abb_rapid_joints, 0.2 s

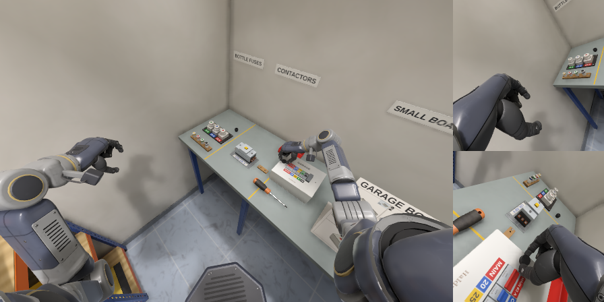R joints 51 49 -42 51 66 -77 -71, 564 -386 97, 2 2 -100, 69 72 3, 7, tips 15 30 124, 15 61 125, 7 44 71, -10 40 62, -21 40 56. L joints 50 31 -24 126 39 -94 -6, 467 283 347, 38 -6 -92, -91 14 -39, 32, tips 15 -15 125, 15 -78 126, 7 -44 74, -10 -40 66, -22 -39 59. Torso joints 684. Base. Camera 112 -12 724, 66 -10 -74, -15 -99 0
T_ROB_R: MoveAbsJ [51.4,49.2,-41.9,50.9,66.3,-76.6,-70.6], vmax, fine, tool0;
T_ROB_R: g_MoveTo 7.3;
T_ROB_R: Set_thumb [15.4,30.4,123.9];
T_ROB_R: Set_index [15.3,61.3,125.2];
T_ROB_R: Set_middle [6.8,44.0,70.8];
T_ROB_R: Set_ring [-10.0,40.2,62.2];
T_ROB_R: Set_little [-20.9,39.6,56.2];
T_ROB_L: MoveAbsJ [50.5,31.5,-23.5,126.4,39.4,-93.9,-6.3], vmax, fine, tool0;
T_ROB_L: g_MoveTo 31.6;
T_ROB_L: Set_thumb [15.4,-14.5,124.5];
T_ROB_L: Set_index [15.1,-78.3,125.7];
T_ROB_L: Set_middle [6.6,-43.9,74.4];
T_ROB_L: Set_ring [-9.8,-40.3,66.0];
T_ROB_L: Set_little [-21.6,-39.4,59.3];
Set_torso [684.0];
Set_base [0.0,0.0,0.0];

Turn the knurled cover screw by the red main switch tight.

T_ROB_R: MoveAbsJ [55.2,40.7,-42.6,65.2,52.7,-68.0,-45.3], vmax, fine, tool0;
T_ROB_R: g_MoveTo 0.0;
T_ROB_R: Set_thumb [16.5,50.1,118.1];
T_ROB_R: Set_index [18.3,41.9,117.6];
T_ROB_R: Set_middle [6.8,43.9,68.6];
T_ROB_R: Set_ring [-10.0,40.2,59.5];
T_ROB_R: Set_little [-20.5,39.9,54.0];
T_ROB_L: MoveAbsJ [50.4,31.5,-23.6,126.4,39.3,-93.8,-6.3], vmax, fine, tool0;
T_ROB_L: g_MoveTo 31.2;
T_ROB_L: Set_thumb [15.3,-14.7,124.5];
T_ROB_L: Set_index [15.0,-78.5,125.7];
T_ROB_L: Set_middle [6.6,-43.9,74.5];
T_ROB_L: Set_ring [-9.8,-40.4,66.2];
T_ROB_L: Set_little [-20.8,-39.5,59.5];
Set_base [0.0,-0.1,0.0];
